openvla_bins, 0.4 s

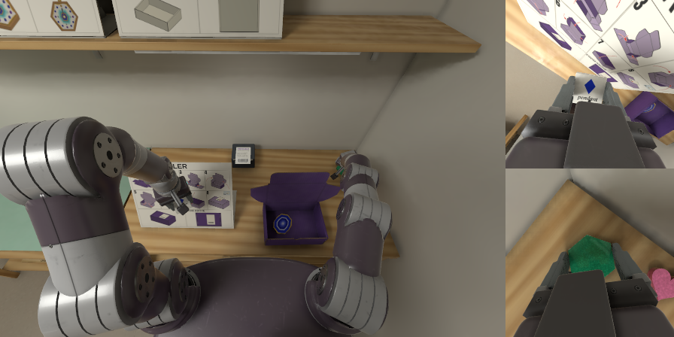R 494 -5 1026, 39 16 91, 74 53 -41, 82. L -249 118 681, -3 51 86, 89 -37 26, 53. Base. Head 0 52. Camera 824, 0 -61 -79

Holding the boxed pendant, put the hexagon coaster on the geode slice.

128 121 120 129 127 128 196 128 128 128 128 128 128 118 128 128 128 128 128
